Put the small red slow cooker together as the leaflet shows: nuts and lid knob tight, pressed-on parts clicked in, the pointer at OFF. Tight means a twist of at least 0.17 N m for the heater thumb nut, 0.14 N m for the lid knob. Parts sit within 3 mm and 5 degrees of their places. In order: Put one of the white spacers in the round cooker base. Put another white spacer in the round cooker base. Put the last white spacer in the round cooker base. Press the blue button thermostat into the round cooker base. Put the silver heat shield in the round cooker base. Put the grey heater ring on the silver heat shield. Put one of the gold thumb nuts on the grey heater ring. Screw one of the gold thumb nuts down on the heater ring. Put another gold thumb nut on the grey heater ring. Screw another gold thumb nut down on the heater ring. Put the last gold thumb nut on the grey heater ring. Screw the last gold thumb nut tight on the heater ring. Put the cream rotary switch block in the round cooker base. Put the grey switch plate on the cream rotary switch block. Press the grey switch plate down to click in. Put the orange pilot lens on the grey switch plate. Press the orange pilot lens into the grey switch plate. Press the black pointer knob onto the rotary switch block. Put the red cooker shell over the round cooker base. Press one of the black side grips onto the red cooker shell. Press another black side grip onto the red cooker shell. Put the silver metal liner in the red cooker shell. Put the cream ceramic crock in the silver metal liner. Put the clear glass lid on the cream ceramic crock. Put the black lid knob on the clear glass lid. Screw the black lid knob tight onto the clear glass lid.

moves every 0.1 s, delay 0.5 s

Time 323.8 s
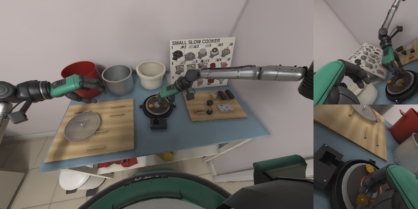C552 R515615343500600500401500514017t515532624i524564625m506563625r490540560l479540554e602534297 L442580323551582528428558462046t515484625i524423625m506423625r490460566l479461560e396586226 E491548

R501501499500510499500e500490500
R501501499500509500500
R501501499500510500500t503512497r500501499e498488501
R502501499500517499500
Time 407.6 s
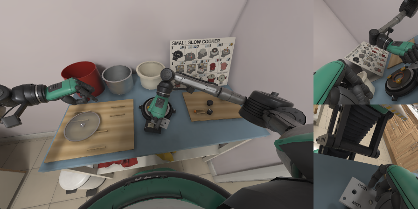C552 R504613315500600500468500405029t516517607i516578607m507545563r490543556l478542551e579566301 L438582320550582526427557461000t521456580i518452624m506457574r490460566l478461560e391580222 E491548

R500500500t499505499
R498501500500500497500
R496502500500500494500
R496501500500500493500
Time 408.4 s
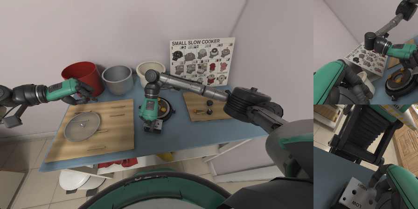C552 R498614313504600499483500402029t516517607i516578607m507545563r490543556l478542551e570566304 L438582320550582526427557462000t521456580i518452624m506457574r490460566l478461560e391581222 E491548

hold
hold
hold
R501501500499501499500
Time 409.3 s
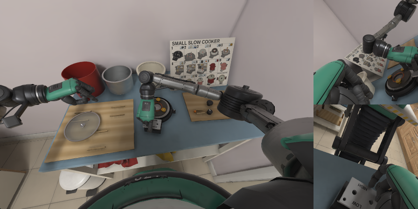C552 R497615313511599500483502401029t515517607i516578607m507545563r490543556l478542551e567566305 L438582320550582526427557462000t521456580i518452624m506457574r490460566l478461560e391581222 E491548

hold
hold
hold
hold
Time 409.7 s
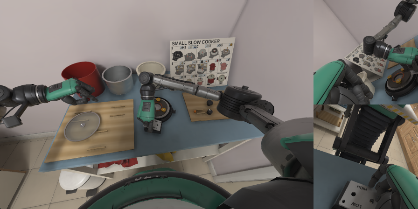C552 R498616313513599499482501402029t516518607i516579607m507545563r490543556l478542551e567566305 L438582321550582526427557462000t521456580i518452624m506457574r490460566l478461560e391581222 E491548

hold
R500496500
R500492500
hold
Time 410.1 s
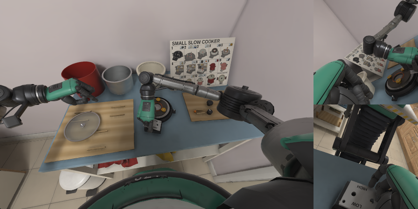C552 R498616313513599499482501402029t515517607i516578607m507545563r490543556l478542551e567566305 L438582320550582526427557462000t521456580i518452624m506457574r490460566l478461560e391581222 E491548

R500497500
R500499500
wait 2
R500500499500500498500
R500500499501500495500
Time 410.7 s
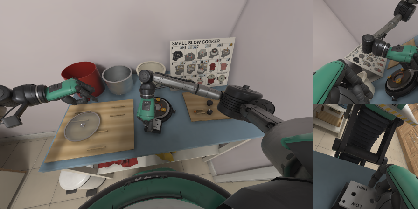C552 R498614313513599499482501402029t515517607i516578607m507545563r490543556l478542551e567565305 L438582320550582526427557462000t521456580i518452624m506457574r490460566l478461560e391581222 E491548

R501500499502500493500
R501500498502500492500e493491505
R501500498501500493500
R500500499501500495500e495492504
R500500499
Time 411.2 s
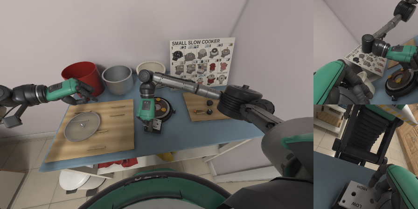C552 R498614313515599499482502402029t515517607i516578607m507545563r490543556l478542551e566565305 L438582320550582526427557462000t521456580i518452624m506457574r490460566l478461560e391581222 E491548

hold
hold
hold
R500501499
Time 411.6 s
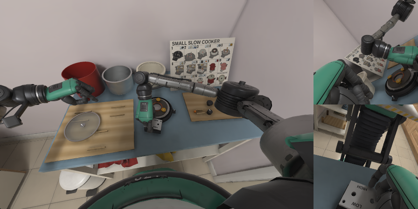C552 R499614313525597501483506402029t515517607i516578607m507545563r490543556l478542551e563562307 L438582321550582526427557462000t521456580i518452624m506457574r490460566l478461560e391581222 E491548

R501504499501500499500
R501505499501500498500
R500505499
R500505500
R500505500
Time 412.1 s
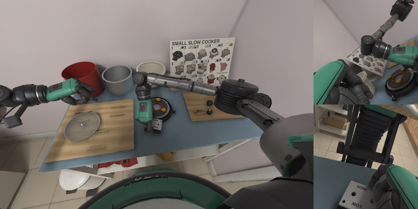C552 R499614312526597502483506402029t515517607i516578607m507545563r490543556l478542551e563562307 L438582320550582526427557462000t521456580i518452624m506457574r490460566l478461560e391581222 E491548

R500505500
R500500500
hold
hold
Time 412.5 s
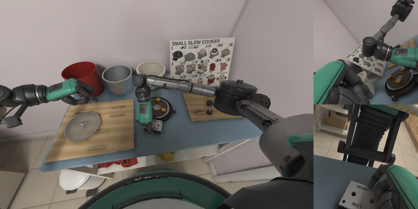C552 R499616312528596502483507402029t515517607i516578607m507545563r490543556l478542551e562562307 L438582320550582526427557462000t521456580i518452624m506457574r490460566l478461560e391581222 E491548

hold
hold
hold
hold
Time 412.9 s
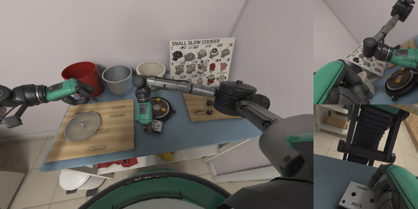C552 R499616312528596503483508402029t516517607i516578607m507545563r490543556l478542551e562563307 L438582320550582526427557462000t521456580i518452624m506457574r490460566l478461560e391581222 E491548

R500501500
R501504500
R501506500
R500508500
R500500500
hold
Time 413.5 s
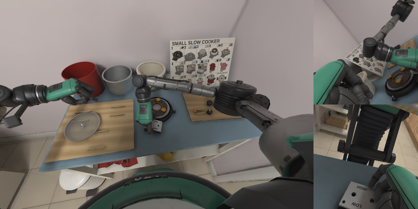C552 R499616312528596503483508402029t516517607i516578607m507545563r490543556l478542551e562563307 L438582320550582526427557462000t521456580i518452624m506457574r490460566l478461560e391581222 E491548

Rt501505498
hold
hold
hold
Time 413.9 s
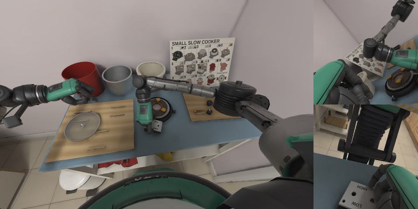C552 R499618312528596503483508402029t516517607i516578607m507545563r490543556l478542551e562563307 L438582321550582526427557462000t521456580i518452624m506457574r490460566l478461560e391581222 E491548

R500495499
R500491499e502491504
R500489500e502488505
R500491500e501490504
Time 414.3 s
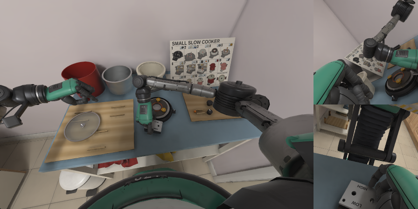C552 R499617312528596503483508402029t517518607i516579608m507545563r490543556l478542551e562563307 L438582320550582526427557462000t521456580i518452624m506457574r490460566l478461560e391581222 E491548

R500495500
R500498500
hold
hold
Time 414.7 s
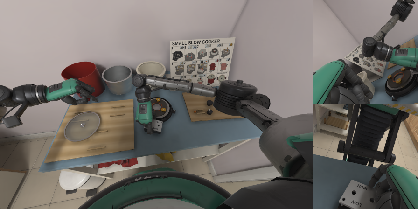C552 R499615312528596503483508402029t517518607i516579608m507545563r490543556l478542551e563560308 L438582320550582526427557462000t521456580i518452624m506457574r490460566l478461560e391581222 E491548

hold
R500500500500498502500
R500502501500495504500
R500503502500495504500t499503499
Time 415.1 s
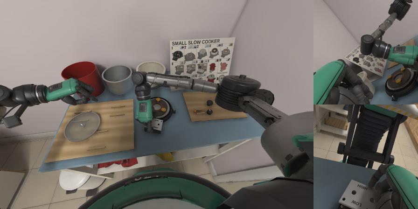C552 R499613312528596502483508402029t517518607i516579608m507545563r490543556l478542551e563559309 L438582320550582526427557462000t521456580i518452624m506457574r490460566l478461560e391581222 E491548

R501504501500496503500
R501505500
R500506500
R500506500
R500505500
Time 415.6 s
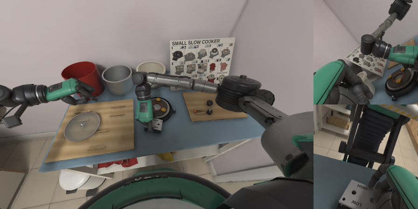C552 R499614313524597504488507401029t517518607i516579608m507545563r490543556l478542551e563559308 L438582320550582526427557462000t521456580i518452624m506457574r490460566l478461560e391581222 E491548

R500505500
R500506500
R500505500
R500503500
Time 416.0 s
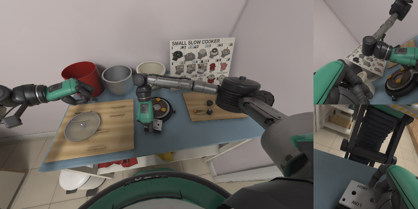C552 R499616313522597504489507401029t517518607i516579608m507545563r490543556l478542551e563560308 L438582320550582526427557462000t521456580i518452624m506457574r490460566l478461560e391581222 E491548

hold
hold
hold
R500494500
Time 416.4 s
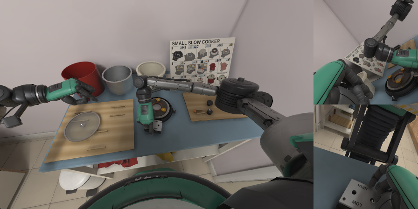C552 R499619313522597504489507401029t517518607i516579608m507545563r490543556l478542551e563561308 L438582320550582526427557462000t521456580i518452624m506457574r490460566l478461560e391581222 E491548

R500489500
R500488500t498504499
R500489500
R500493500
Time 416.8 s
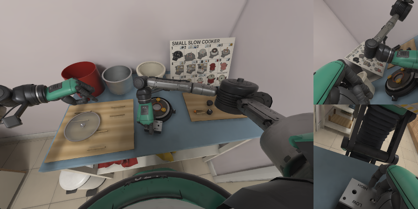C552 R499619313522597504489507401029t517518607i516579608m507545563r490543556l478542551e563561308 L438582320550582526427557462000t521456580i518452624m506457574r490460566l478461560e391581222 E491548

hold
hold
hold
R500500500497501499500
